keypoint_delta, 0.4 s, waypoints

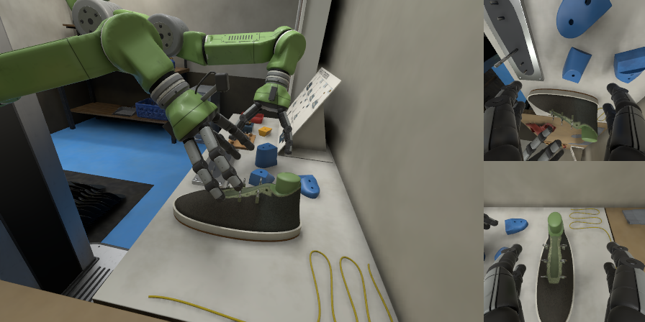R 3 200 351, 68 72 -13, -16 -2 -99, 126, tips 18 -74 147, 18 74 146, -18 74 147, -18 -74 146. L 66 233 541, -19 90 -40, 97 11 -22, 126, tips 18 74 147, 18 -74 147, -18 -74 147, -18 74 147. Base. Camera 349, 3 47 88, 100 -7 0

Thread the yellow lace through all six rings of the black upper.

R487500502498502496502500505t500505500i500495500m500495500r500505500 L500500500 B500500500
